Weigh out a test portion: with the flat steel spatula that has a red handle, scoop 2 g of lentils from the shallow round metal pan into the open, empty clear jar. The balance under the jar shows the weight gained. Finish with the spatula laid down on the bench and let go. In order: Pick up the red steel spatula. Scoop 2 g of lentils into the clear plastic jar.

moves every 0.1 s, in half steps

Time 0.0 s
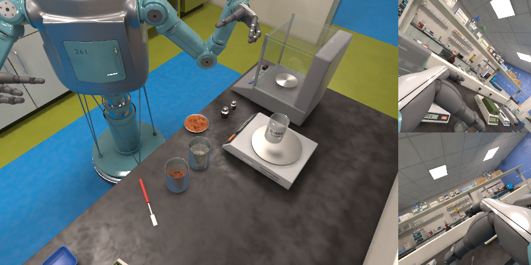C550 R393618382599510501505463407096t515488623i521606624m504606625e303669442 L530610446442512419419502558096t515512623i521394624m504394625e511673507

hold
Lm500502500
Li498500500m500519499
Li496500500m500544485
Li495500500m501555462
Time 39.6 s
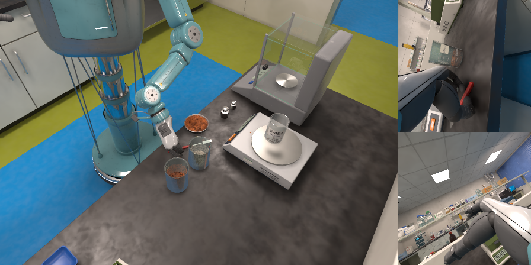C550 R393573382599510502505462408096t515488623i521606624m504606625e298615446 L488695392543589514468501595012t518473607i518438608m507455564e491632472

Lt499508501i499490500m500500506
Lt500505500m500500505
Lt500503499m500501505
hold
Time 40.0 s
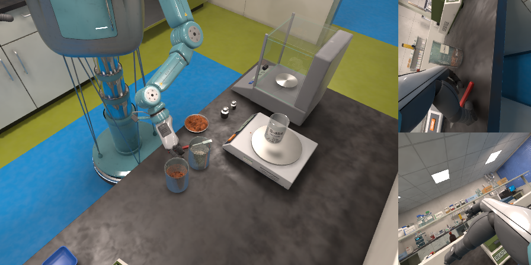C550 R393573382599510502505462408096t515488623i521606624m504606625e298615446 L488695392542589514468501595024t517481607i517428608m507456572e491632472

Lt500500499
Lt500498500
L500494500t500497500
L500486500
L502468501
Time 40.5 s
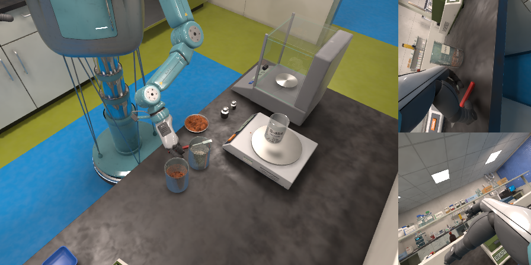C550 R393573382599510502505462408096t515488623i521606624m504606625e298615446 L488694392543589514468501595022t517479606i517428608m507456574e492632472

L500452503
L499438509
L496432517
L494428530
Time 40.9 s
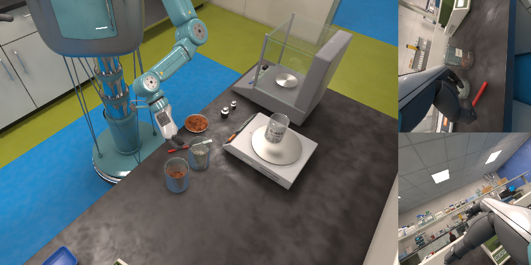C550 R393573382599510502505462408096t515488623i521606624m504606625e298615446 L487682394543590513468501595022t517478606i517428608m507456574e496630473

L488424541500498500500
L488426548e528488515
L489430546
L491442537
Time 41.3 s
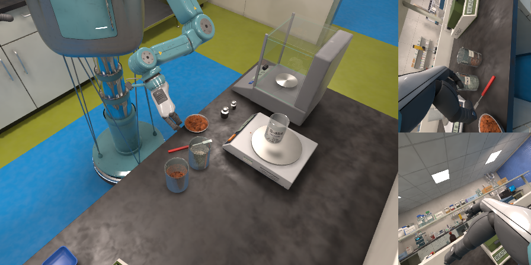C550 R393573383599510502505462408096t515488623i521606624m504606625e298615446 L485666403542590513468502595022t517478606i517428608m507456574e502628477

L493458527
L497478515
hold
hold
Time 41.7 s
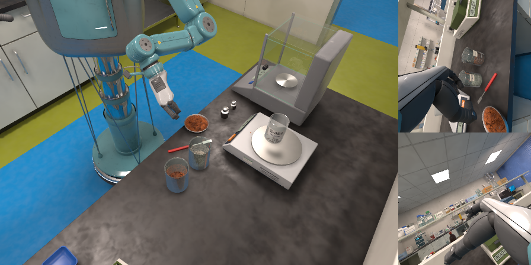C550 R393573382599510502505462408096t515488623i521606624m504606625e298615446 L484660407542590513467501595022t517478606i517428608m507456574e504627478

hold
hold
hold
hold
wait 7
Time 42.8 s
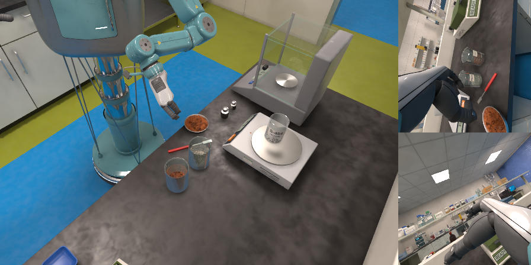C550 R393573382599510502505462408096t515488623i521606624m504606625e298615446 L484660406542590514467501595022t517478606i517428608m507456574e503627478

hold
hold
hold
hold
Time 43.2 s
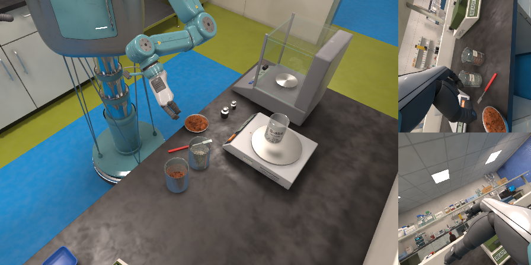C550 R393573382599510502505462408096t515488623i521606624m504606625e298615446 L484660406542590514467501595022t517478606i517428608m507456574e503627478

done
